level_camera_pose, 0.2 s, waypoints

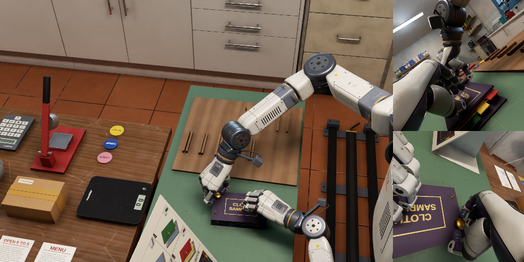R 17 1280 980, 0 100 1, -69 1 -73, 13, tips 17 27 106, 17 67 108, 6 43 74, -10 40 66, -21 39 60. L 126 1255 933, -56 71 42, 56 70 -44, 13, tips 15 -34 124, 21 -62 126, 4 -62 125, -12 -63 122, -28 -65 109. Base. Camera 1304, -3 71 71, 100 4 0
R504820495500600501431501427013t500500500i500500500m500500500r500500500l500500500 L531814483444571542556570456013t500500500i500500500m500500500r500500500l500500500 B500500500

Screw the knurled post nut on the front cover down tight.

R504820495500600501491501400013t500501500i501499499m500501500l500500499 L531817484444572541557569456039t502526503r500499500
